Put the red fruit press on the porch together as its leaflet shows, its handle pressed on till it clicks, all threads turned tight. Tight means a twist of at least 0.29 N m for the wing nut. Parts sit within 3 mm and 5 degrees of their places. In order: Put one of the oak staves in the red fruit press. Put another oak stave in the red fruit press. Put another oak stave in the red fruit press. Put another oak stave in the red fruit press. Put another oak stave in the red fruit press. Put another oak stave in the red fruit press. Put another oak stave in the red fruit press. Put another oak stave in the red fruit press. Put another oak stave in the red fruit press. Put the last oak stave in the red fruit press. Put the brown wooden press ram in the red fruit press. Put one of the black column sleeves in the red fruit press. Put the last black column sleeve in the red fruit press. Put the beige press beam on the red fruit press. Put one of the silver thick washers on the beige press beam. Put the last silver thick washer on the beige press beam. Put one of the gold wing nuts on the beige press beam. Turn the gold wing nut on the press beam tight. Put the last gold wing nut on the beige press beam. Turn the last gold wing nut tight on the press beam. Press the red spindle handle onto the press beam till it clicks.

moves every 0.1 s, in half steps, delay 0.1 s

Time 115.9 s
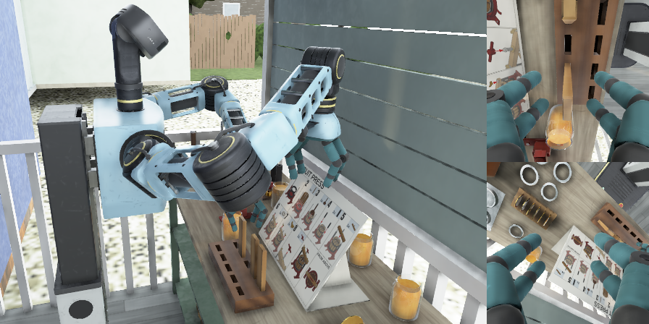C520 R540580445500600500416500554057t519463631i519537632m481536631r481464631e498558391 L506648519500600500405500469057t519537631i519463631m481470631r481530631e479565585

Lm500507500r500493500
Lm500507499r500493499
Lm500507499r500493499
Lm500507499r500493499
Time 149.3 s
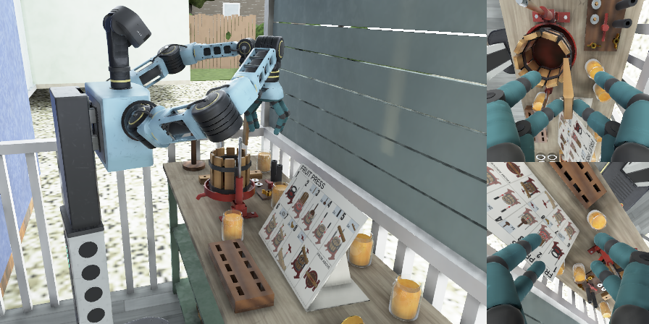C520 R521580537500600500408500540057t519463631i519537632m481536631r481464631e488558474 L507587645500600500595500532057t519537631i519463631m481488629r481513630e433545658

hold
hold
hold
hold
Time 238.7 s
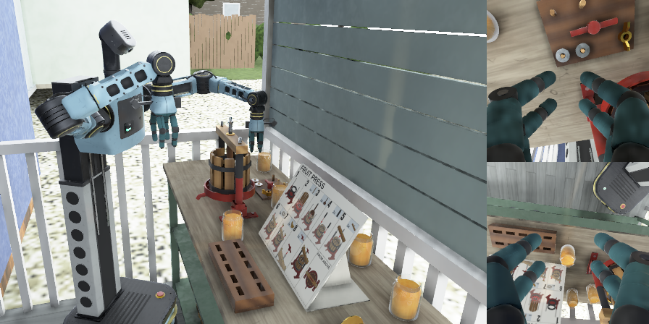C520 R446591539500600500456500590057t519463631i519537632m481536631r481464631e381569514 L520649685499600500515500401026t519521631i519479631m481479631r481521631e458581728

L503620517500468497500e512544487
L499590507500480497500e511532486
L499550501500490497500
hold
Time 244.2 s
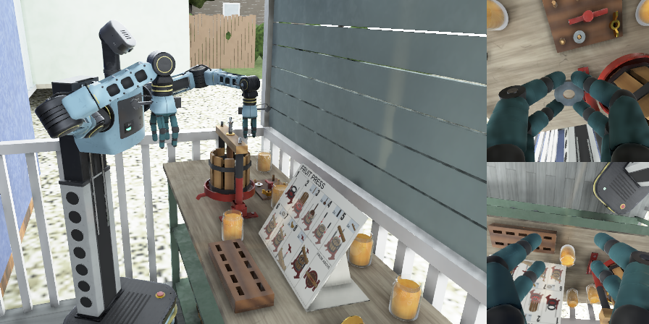C520 R446591539500600500456500590057t519463631i519537632m481536631r481464631e381569514 L509621681502600500503500400005t519511630i519490630m481488630r481514630e452570733

L417378457500526503500e486452495
L407388453502526504500e486454492
L398398448502524504500e487456488
L394414446500520503500
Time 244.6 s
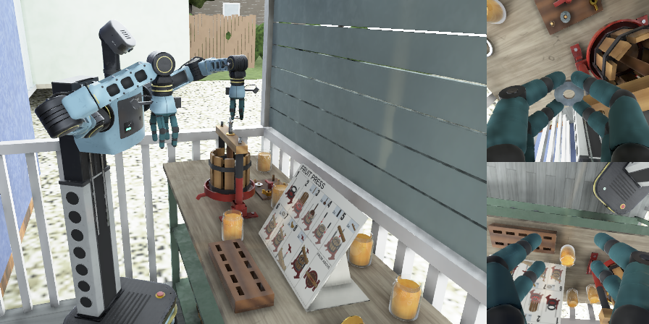C520 R446591539500600500456500590057t519463631i519537632m481536631r481464631e381569514 L496603674501600500490500401005t519511630i519490630m481488630r481514630e449564733

L397434446500516503500
L418470458500512503500
L443502473500508503500
L469516487
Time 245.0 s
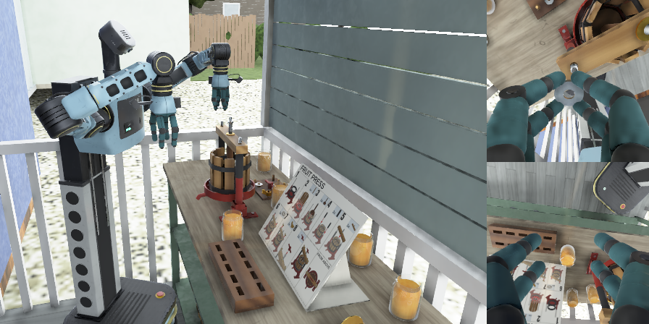C520 R446591539500600500456500590057t519463631i519537632m481536631r481464631e381569514 L479594664501600500480501402005t519511630i519490630m481488630r481514630e447558732

hold
hold
hold
hold
L510516498
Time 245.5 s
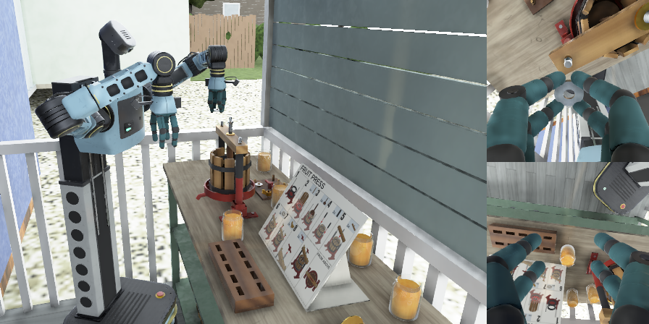C520 R446591539500600500456500590057t519463631i519537632m481536631r481464631e381569514 L478595664500600500479500402005t519511630i519490630m481488630r481514630e448559732

L523532497
L528546496
L524548498
L514534500
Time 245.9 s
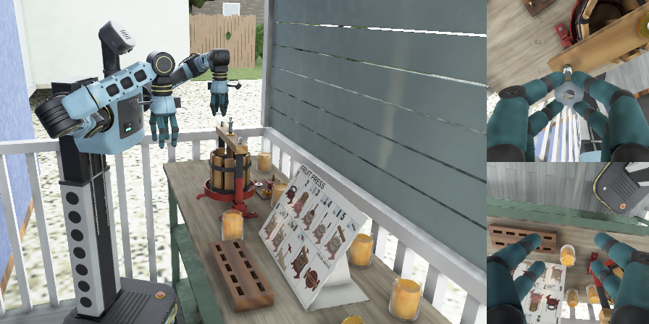C520 R446591539500600500456500590057t519463631i519537632m481536631r481464631e381569514 L482601663500600500479500402005t519511630i519490630m481488630r481514630e450561731

hold
hold
hold
hold
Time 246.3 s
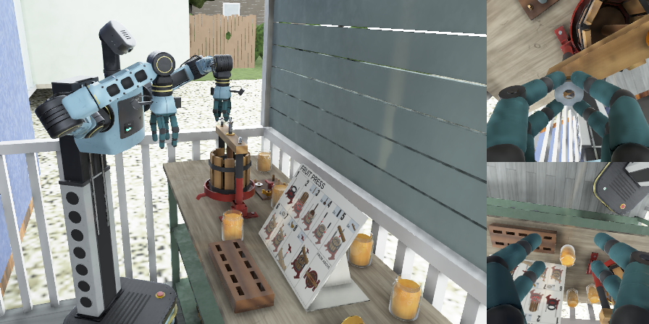C520 R446591539500600500456500590057t519463631i519537632m481536631r481464631e381569514 L483604663500600500479500402005t519511630i519490630m481488630r481514630e450562731

L499502501
L499506501
L499510501
L497514503
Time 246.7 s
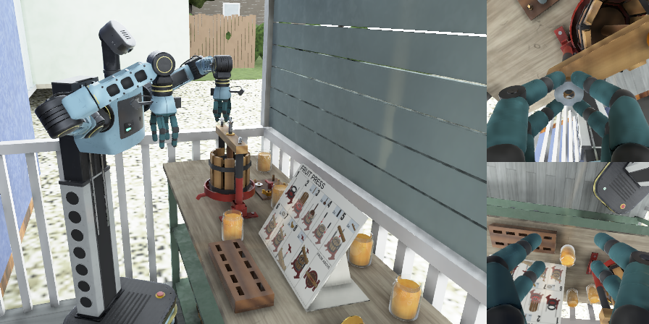C520 R446591539500600500456500590057t519463631i519537632m481536631r481464631e381569514 L483605663500600500479500402005t519511630i519490630m481488630r481514630e450562731

L497516503500502500500
L497520503
L499520501
L499520501
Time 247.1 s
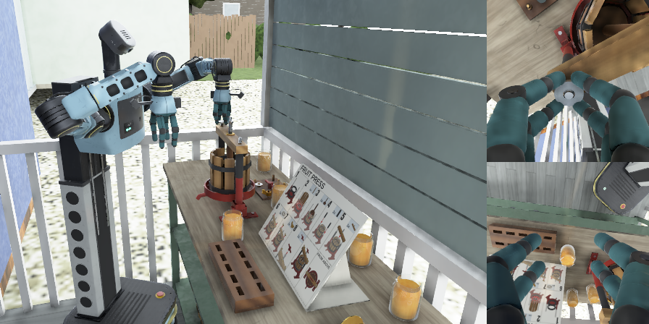C520 R446591539500600500456500590057t519463631i519537632m481536631r481464631e381569514 L483608663500600500478500402005t519511630i519490630m481488630r481514630e450564732

hold
hold
hold
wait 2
L497502503e499494499
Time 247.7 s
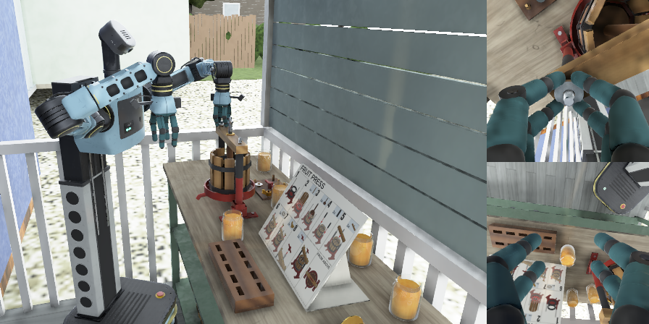C520 R446591539500600500456500590057t519463631i519537632m481536631r481464631e381569514 L483610663500600500478500402005t519511630i519490630m481488630r481514630e451564732

hold
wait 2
Li500509496r500489496
Lt499499499i500504497m500505497r500493497
Lt499505501i500496500m500497500r500501500
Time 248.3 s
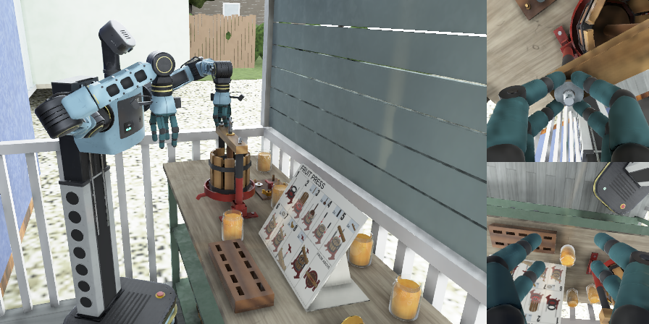C520 R446591539500600500456500590057t519463631i519537632m481536631r481464631e381569514 L483610663500600500478500402005t519511630i519490630m481488630r481514630e450563732

Lt499510501i500490501m500492501r500507501
Lt499510501i500490501m500492501r500508501
Lt500509501i500490501m500492501r500508501
Lt500506501i500492501m500494501r500507501
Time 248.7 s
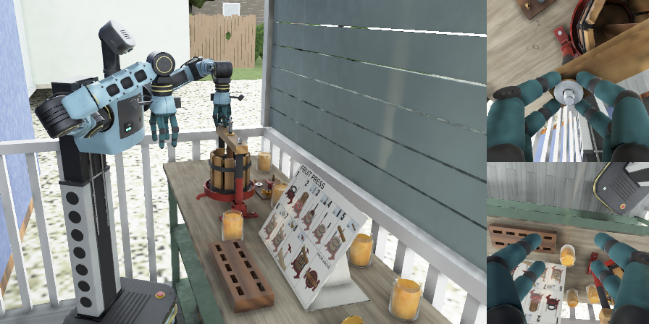C520 R446591539500600500456500590057t519463631i519537632m481536631r481464631e381569514 L483610663500600500478500402022t518520630i519482630m481481630r481518630e450564732

Li500497501m500498501
Lt500502501i500501500m500501500r500502501
Lt500497499i500508498m500507498r500493498
Lt500493498i500513496m500512496r500487496
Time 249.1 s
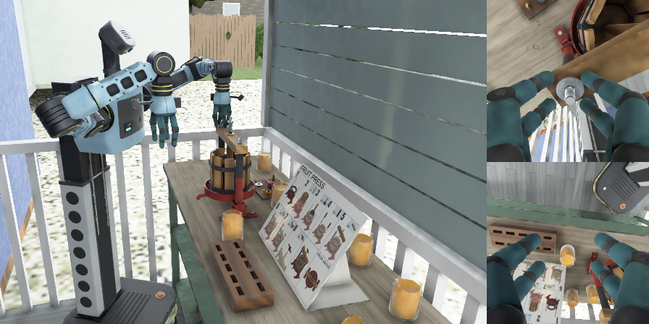C520 R446591539500600500456500590057t519463631i519537632m481536631r481464631e381569514 L483610663500600500478500402028t519522631i519477631m481478631r481523631e450564732

Lt500492498i500513496m500513496r500485496
Lt500502501i500497501m500497501r500502501
Lt500505502
Lr500506502
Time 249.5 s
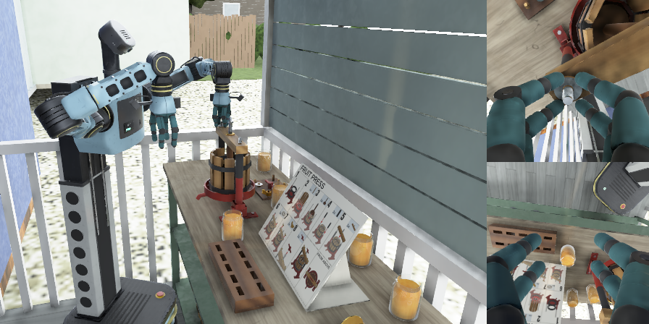C520 R446591538500600500456500590057t519463631i519537632m481536631r481464631e381569514 L483610663500600500478500402014t519517630i519486629m481486629r481517630e450564732

L500496503t500504502r500504501
L499478501t500503501i500497501m500497501r500501500
L501456501500498500500t500503501
L514434505500496500500t500501500m500499500
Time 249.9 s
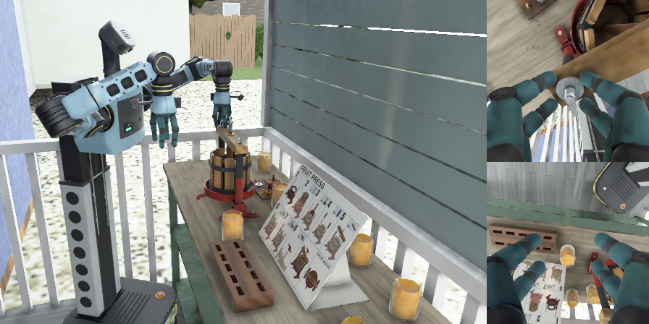C520 R446591539500600500456500590057t519463631i519537632m481536631r481464631e381569514 L483608663500600500478500402025t518521631i519480631m481479631r481522632e450563732

L533432512500492500500
L564478519500486500500t500499500
L590534527500482500500
L603584531501478499500
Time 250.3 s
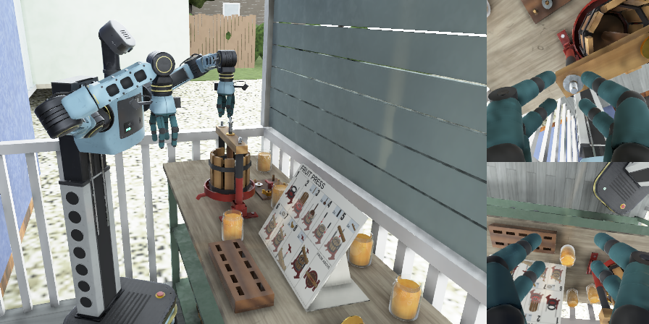C520 R446591539500600500456500590057t519463631i519537632m481536631r481464631e381569514 L490600665499600500484499401026t518522631i519479631m481479631r481521631e452562728

L601606533501474499500e525534482
L593616530500472497500
L583622526500470497500
L574628523500470497500
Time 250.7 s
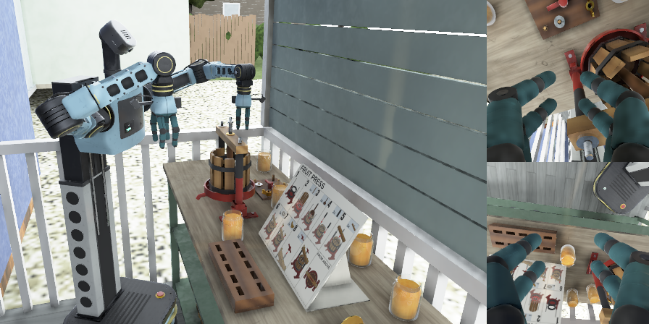C520 R446591539500600500456500590057t519463631i519537632m481536631r481464631e381569514 L508618670498600500500500400026t518521631i519479631m481479631r481521631e456568725

L567634522501470496500
L556640520501470496500
L546644516501472496500
L531642513500476497500
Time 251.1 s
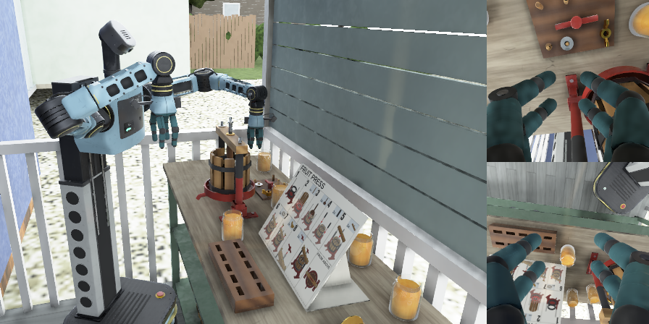C520 R446591539500600500456500590057t519463631i519537632m481536631r481464631e381569514 L519638673499600500516501401026t518521631i519479631m481479631r481521631e460576721

L521634509498480496500
L511612505498486496500e512548476
L503584503500490497500
L499550501
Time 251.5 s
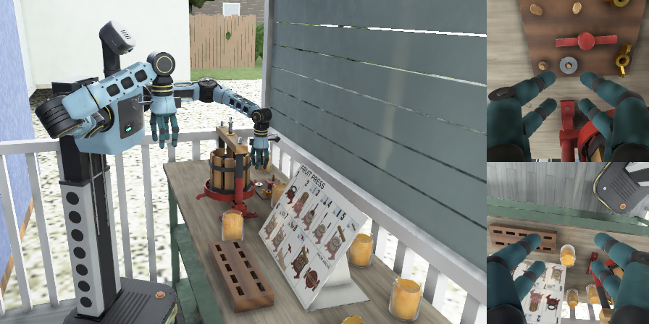C520 R446591539500600500456500590057t519463631i519537632m481536631r481464631e381569514 L524663675499600500529500404026t518521631i519479631m481479631r481521631e463587716

hold
hold
L499500501
hold
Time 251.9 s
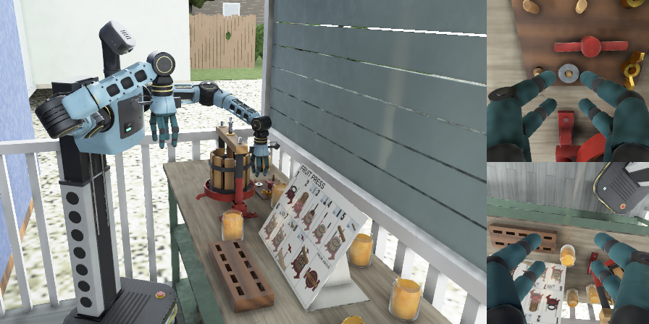C520 R446591539500600500456500590057t519463631i519537632m481536631r481464631e381569514 L524668675500600500530500405026t518521631i519479631m481479631r481521631e463589715

hold
L497520500
L497542500499500499500
L497558500
L499560501
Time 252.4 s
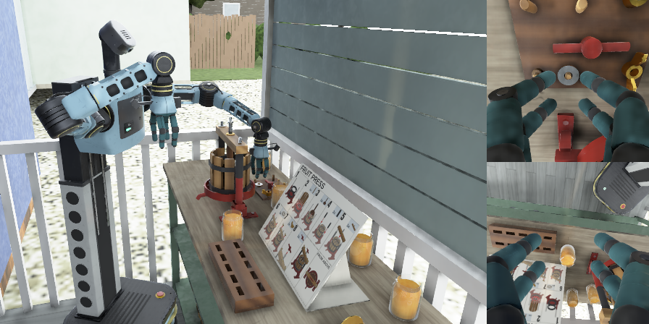C520 R446591539500600500456500590057t519463631i519537632m481536631r481464631e381569514 L524672675500600500530500405026t518521631i519479631m481479631r481521631e464592714

L497554500
L499546501
L499528501
hold
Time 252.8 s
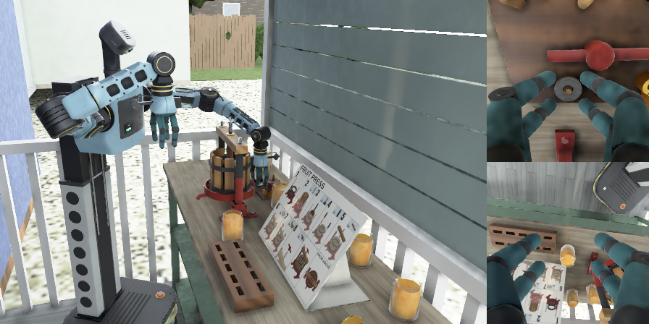C520 R446591539500600500456500590057t519463631i519537632m481536631r481464631e381569514 L524682675500600500530500405026t518521631i519479631m481479631r481521631e464596712

hold
hold
hold
Lt500494500i500505500m500505500r500495500
L497500503
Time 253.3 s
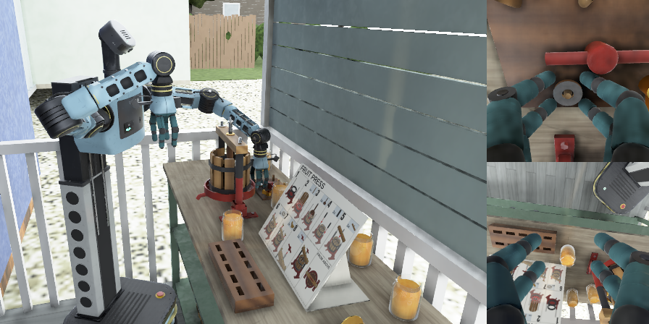C520 R446591539500600500456500590057t519463631i519537632m481536631r481464631e381569514 L524682675500600500530500405025t518520631i519479631m481479631r481521631e464596712

L497498503r500495500
Lt500494500i500505500m500505500r500495500
Lt500494500i500505500m500505500r500495500
Lt500494500i500505500r500495500
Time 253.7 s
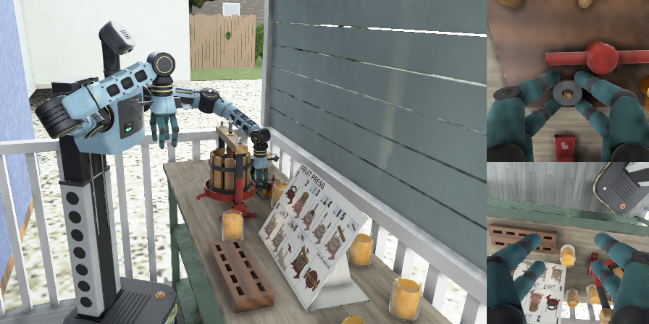C520 R446591539500600500456500590057t519463631i519537632m481536631r481464631e381569514 L524682675500600500530500405013t518514631i519484631m481484631r481516631e464596712

Lt500498500i500501500m500501500r500499500
Lt500496498i500506498m500506498r500494498
Lt500493496i500511495m500511495r500489495
Lt500491496i500514494m500515494r500486494
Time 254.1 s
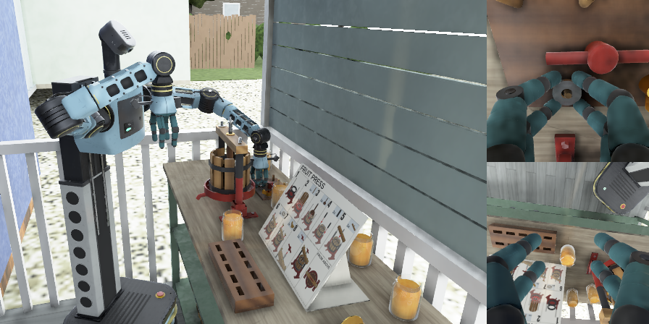C520 R446591539500600500456500590057t519463631i519537632m481536631r481464631e381569514 L524682675500600500530500405008t519511631i519486631m481485631r481513631e464596712

hold
L497498500i500511496m500513495
Li500510496m500512495
Lt499494497
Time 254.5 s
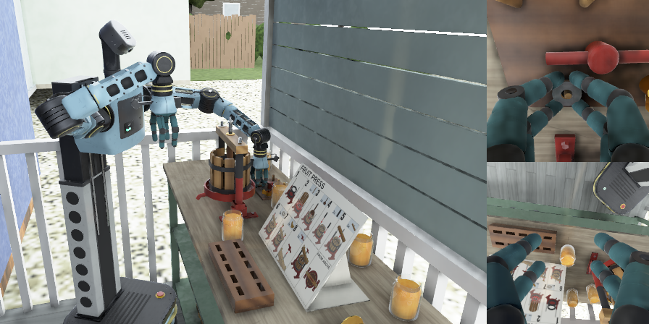C520 R446591539500600500456500590057t519463631i519537632m481536631r481464631e381569514 L524682675500600500530500405004t519509630i519488630m481486631r481513631e464596712

hold
hold
L497498500
hold
hold
L499498501
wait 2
L497474500
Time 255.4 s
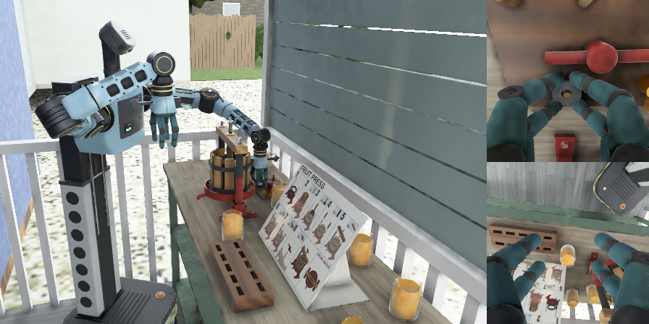C520 R446591539500600500456500590057t519463631i519537632m481536631r481464631e381569514 L524682675500600500530500405004t519509630i519488630m481486631r481513631e464596712

L497448500
L496412502500502500500
L492388503500504500500
L486366503500506500500
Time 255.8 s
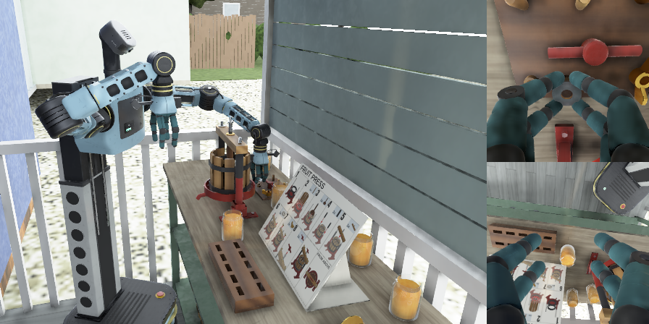C520 R446591539500600500456500590057t519463631i519537632m481536631r481464631e381569514 L524672675501600500530500405004t519509630i519488630m481486631r481513631e463590716

L479352505500508500500t499495498r501487494e484430534
L470346505500510503500e481430532
L463346507500512503500e477432530
L455348507500514503500
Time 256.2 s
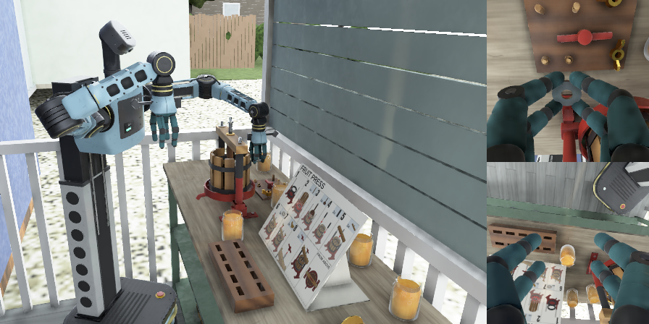C520 R446591539500600500456500590057t519463631i519537632m481536631r481464631e381569514 L520647675501600499525499403004t519509630i519488630m481486631r481512630e459577723

L448350509501514501500
L441352510501514501500
L437354512500512503500
L431356512502512504500
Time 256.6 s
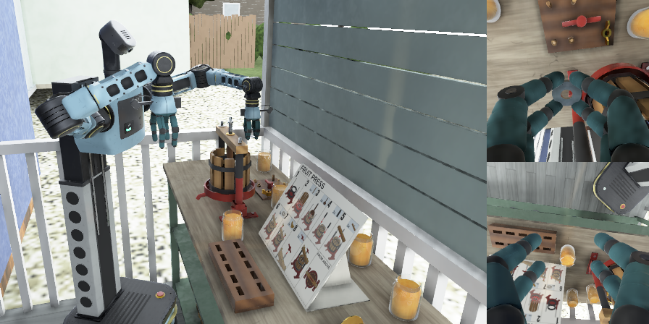C520 R446591539500600500456500590057t519463631i519537632m481536631r481464631e381569514 L513624676502600499518499402004t519509630i519488630m481486631r481512630e455570728

L428358512502512504500e469452515
L427366511503512503500i501509496m501513494r501488495e471452511
L430374510501510501500
L439398509
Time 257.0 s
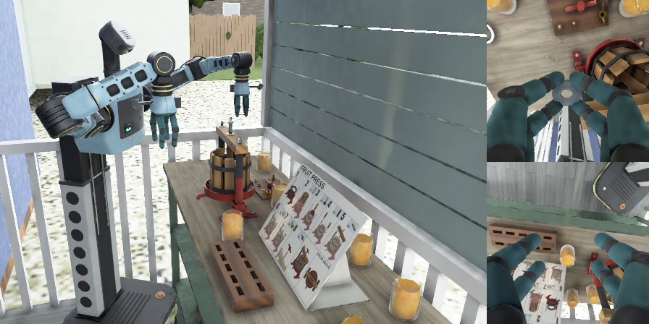C520 R446591539500600500456500590057t519463631i519537632m481536631r481464631e381569514 L501599678501600500511500401004t519509630i519488630m481486631r481512630e449562732

L454424508500504503500
L470456505
hold
hold
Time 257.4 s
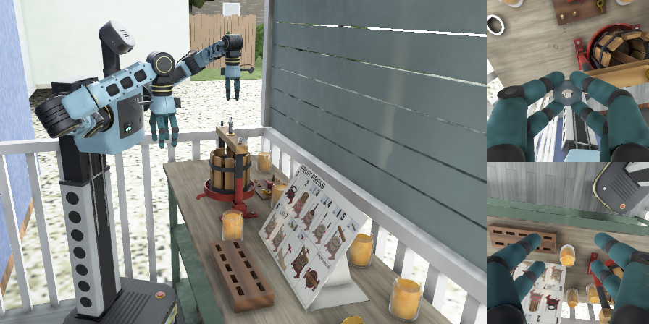C520 R446591539500600500456500590057t519463631i519537632m481536631r481464631e381569514 L492585679501600500508500400005t519509630i519489630m481488630r481511630e446558733

hold
hold
B500500499
Li501509497m501511496r501490496 B501499492
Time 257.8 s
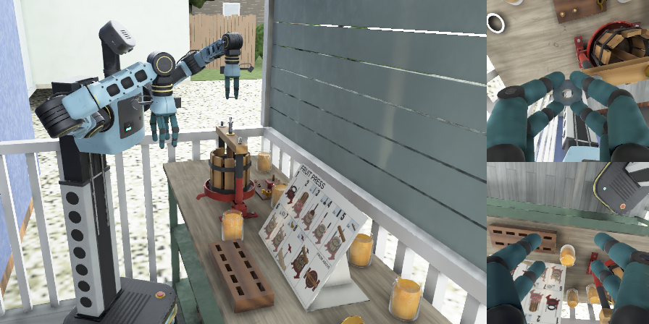C520 R446591539500600500456500590057t519463631i519537632m481536631r481464631e381569514 L492584679500600500508500400004t519510630i519489630m481488629r481510630e446557733

B501499480
L499498499i501508497m501511496r501491496 B502498465
B503497451
B504496440
